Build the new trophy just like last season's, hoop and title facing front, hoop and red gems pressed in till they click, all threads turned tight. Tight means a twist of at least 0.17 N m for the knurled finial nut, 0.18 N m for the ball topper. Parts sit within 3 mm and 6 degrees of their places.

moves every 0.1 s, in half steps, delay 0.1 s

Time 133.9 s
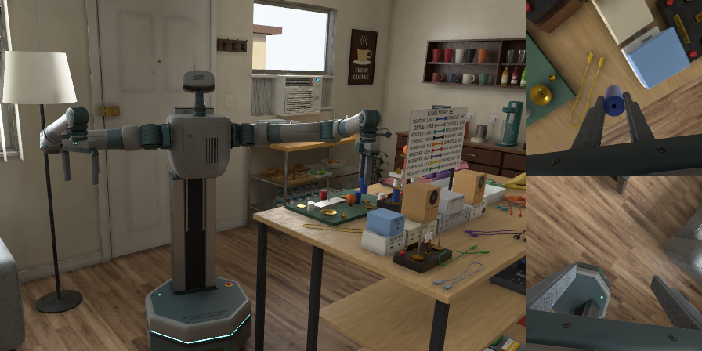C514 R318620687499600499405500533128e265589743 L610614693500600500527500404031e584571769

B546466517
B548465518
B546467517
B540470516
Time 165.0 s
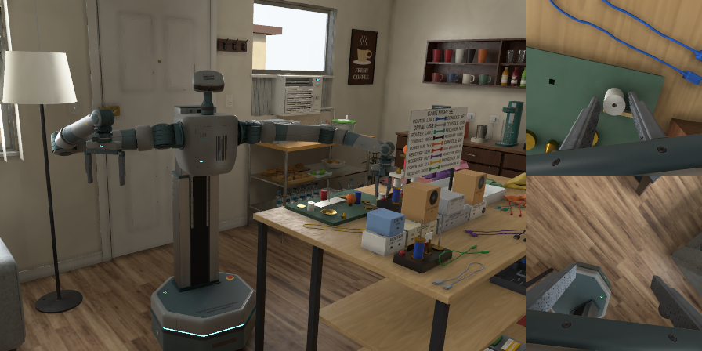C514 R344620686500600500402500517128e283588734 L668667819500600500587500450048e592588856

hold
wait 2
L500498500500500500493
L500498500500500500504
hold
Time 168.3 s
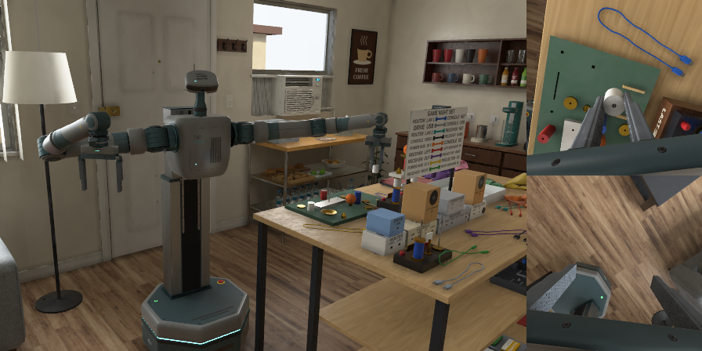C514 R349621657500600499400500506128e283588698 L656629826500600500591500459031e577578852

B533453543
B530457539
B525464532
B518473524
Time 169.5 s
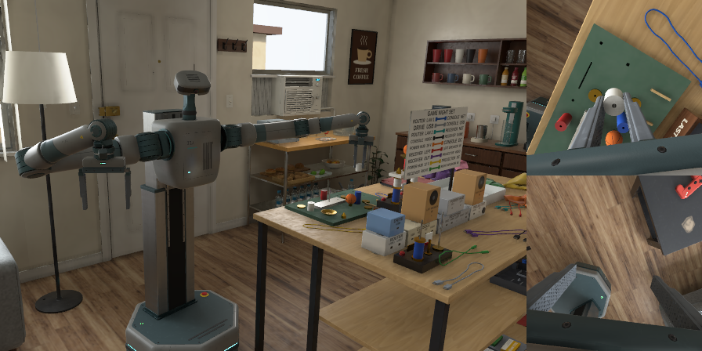C514 R372620605500600499401500485128e299588630 L637629834500600500598500478031e555578843

B543477525
B548475528
B553474530
B556472532
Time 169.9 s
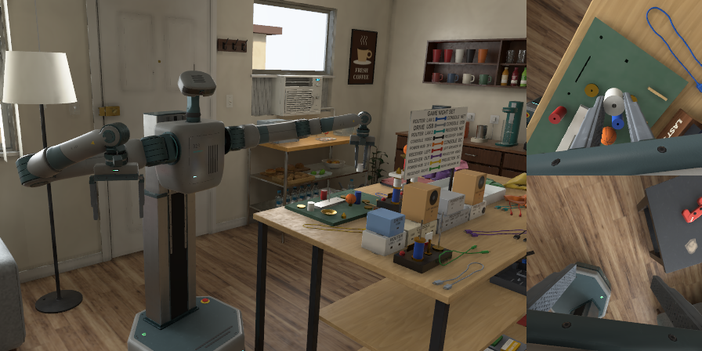C514 R391620582500600499403500478128e316588602 L638629831500600500599500485031e555578834

B559470533
B561469535
B562468536
B563468536
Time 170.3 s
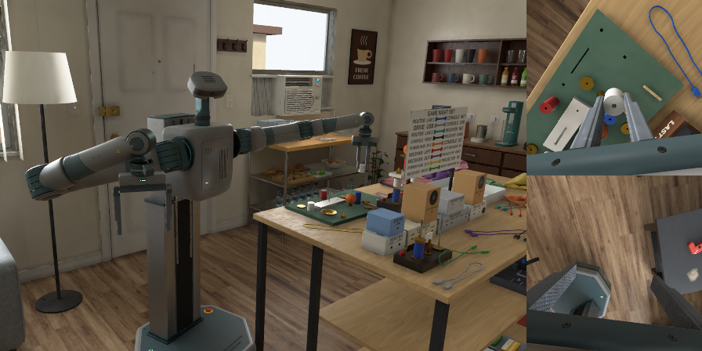C514 R419620554500600499405500468128e343588567 L640629827500600500600500495031e557578821

B563469535
B561469534
B559470533
B556472532
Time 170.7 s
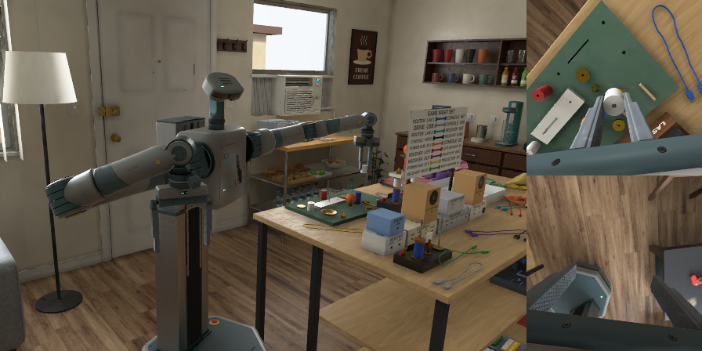C514 R452621527500600500409500458128e375588532 L642629822500600500600500506031e560578808

B552473530
B548475528
B543478525
B537481522
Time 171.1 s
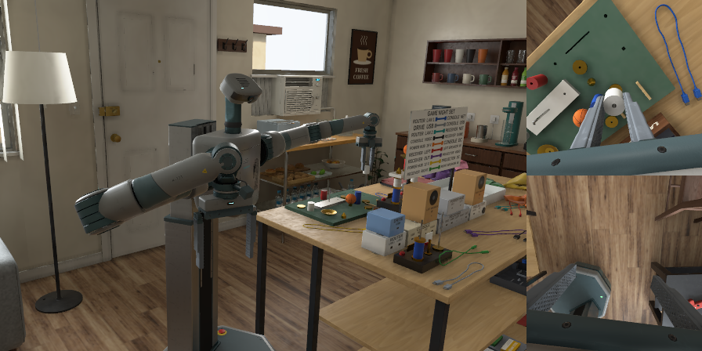C514 R482621508500600500414500450128e405588505 L644629819500600500599500515031e564578797

B531483518
B525487514
B519490510
B512494507
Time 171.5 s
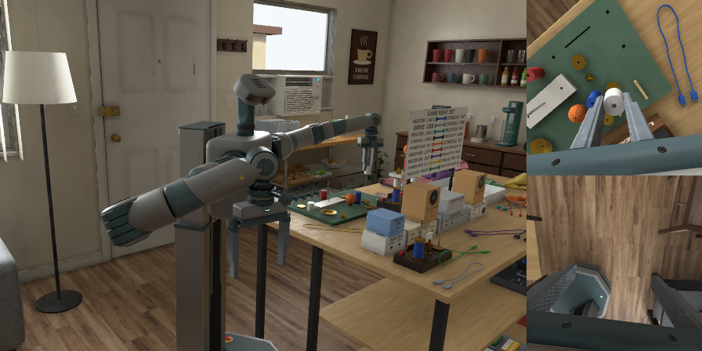C514 R502621497500600500417500445128e424588491 L646629817500600500598500521031e566578791

hold
hold
hold
hold
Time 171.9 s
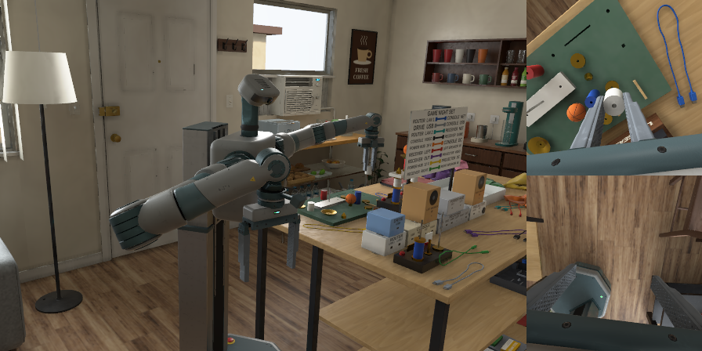C514 R506621495500600500417500444128e429588488 L646629817500600500598500522031e567578790

hold
hold
hold
hold
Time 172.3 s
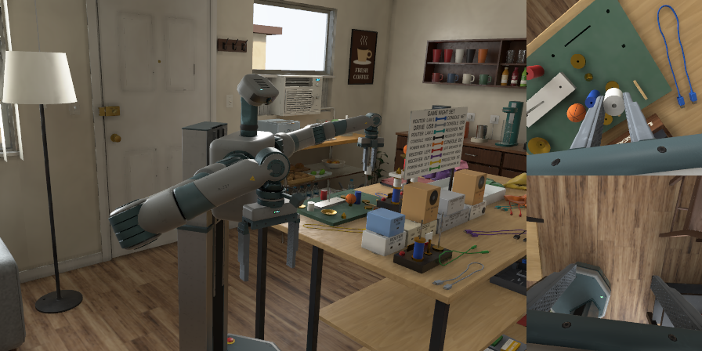C514 R506621496500600499417500444128e429588488 L646629817500600500598500522031e567578790

hold
hold
hold
L495496487500502500500
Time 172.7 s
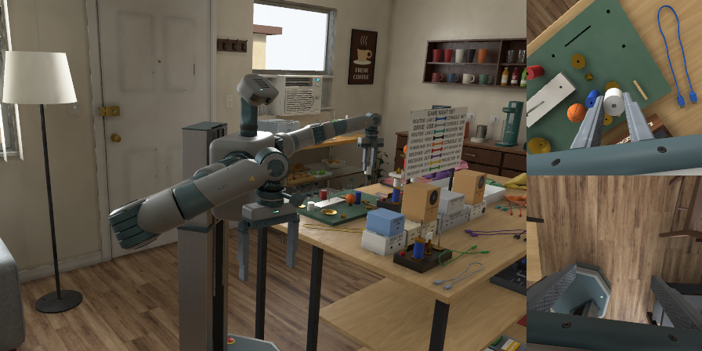C514 R506620496500600499417500444128e429588488 L646629817500600500598500522031e567578790

L490496471500506500500
L479494443500514500500
L471492412500522500500
L462490380498530500500
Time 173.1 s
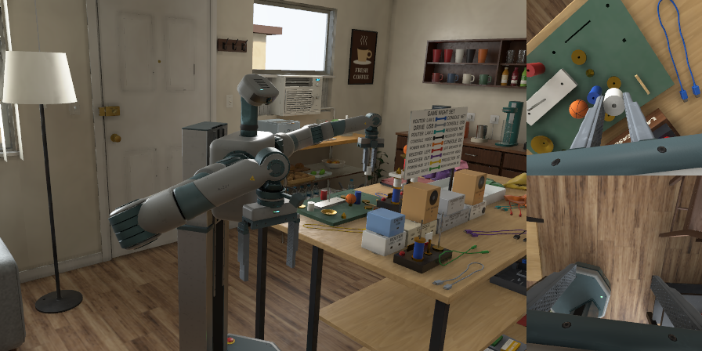C514 R506620496500600499417500444128e429588488 L645629813500600500598500519031e565579791

L454490356498534500500
L447490340498538502500
L445490331498540502500
L446490329498540502500
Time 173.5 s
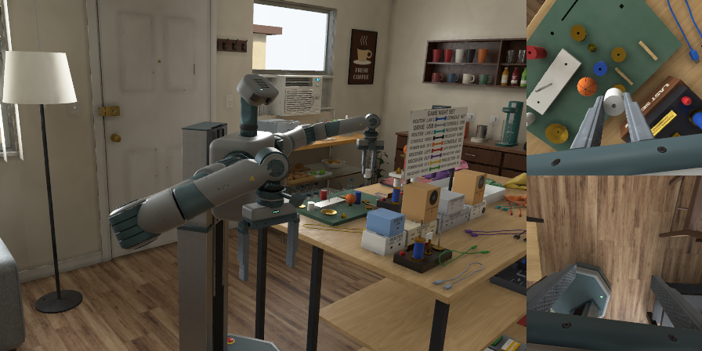C514 R506620496500600499417500444128e429588488 L638628790501600501600499499031e556581796

L446490329498540502500
L450490330497540504500
L454490329495542503500
L462490327498542502500e550490474
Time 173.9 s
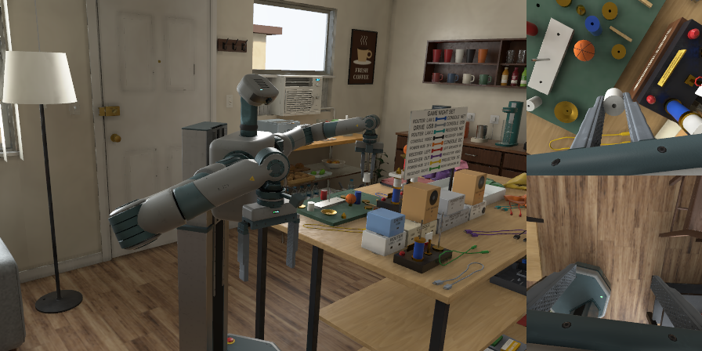C514 R506620496500600499417500444128e429588488 L630626763501600501597500477031e555581796

L471490324498542502500e565486464
L481490325498542502500
L490490324498542502500
L500490324498542502500
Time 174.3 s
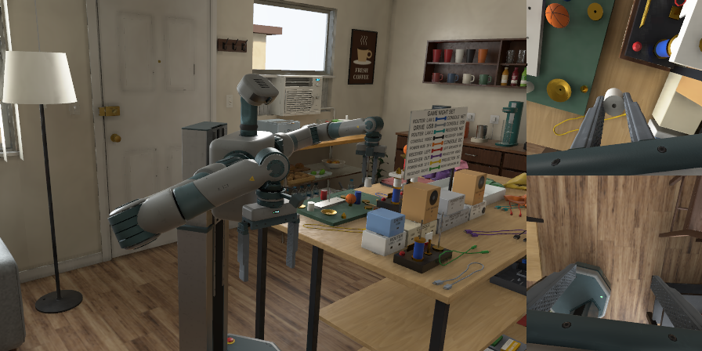C514 R506621496500600499417500444128e429588488 L627625739500600501591500458031e564579792

L508490324498542500500
L518490326498542500500
L526490328498542500500e618482384
L535490330498542500500e614480373
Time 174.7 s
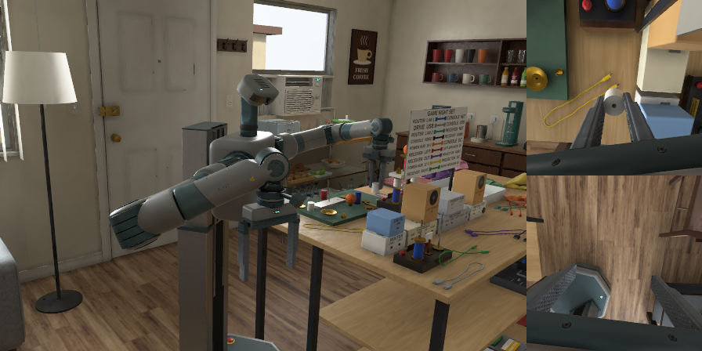C514 R506621495500600499417500444128e429588488 L628624707500600500577500436031e582577779

L541490331498542500500e605478369
L545490332498540500500
L545490332498540498500
L547490332498540498500
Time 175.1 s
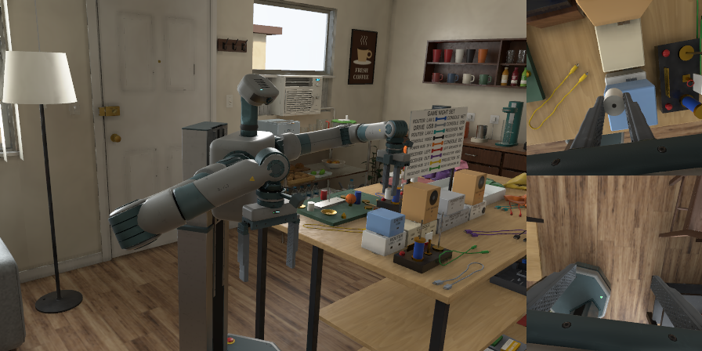C514 R506621495500600499417500444128e429588488 L635623683499600500562501422031e600574758

L547490334498540498500
L547490334498540498500
L546490338498540498500
L542492349498536498500
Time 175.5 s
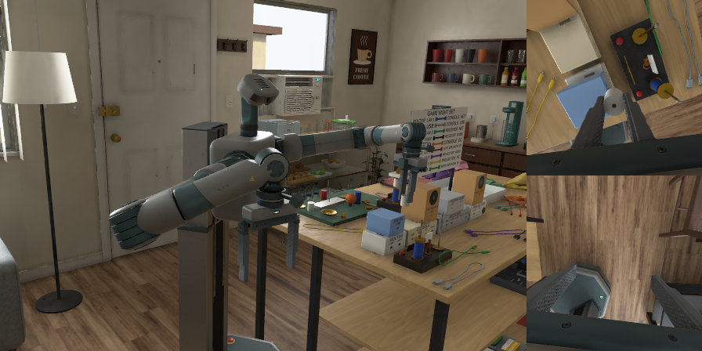C514 R506621495500600499417500444128e429588488 L643621653499600500541501409031e612572733

L537492371498532498500
L529494402498524498500
L520494435498518498500
L511496466
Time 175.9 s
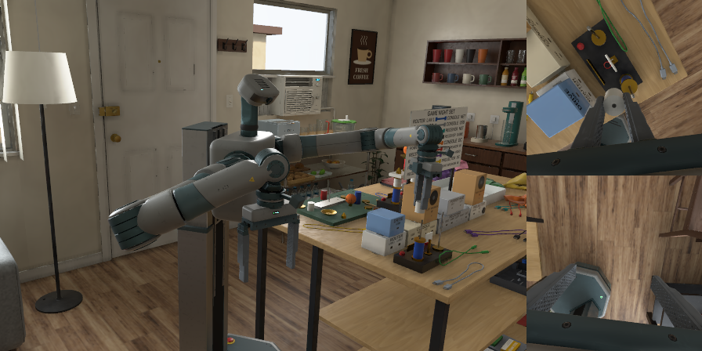C514 R506621495500600500417500444128e429588488 L649620632499600500525500403031e617571711

hold
hold
hold
hold
hold
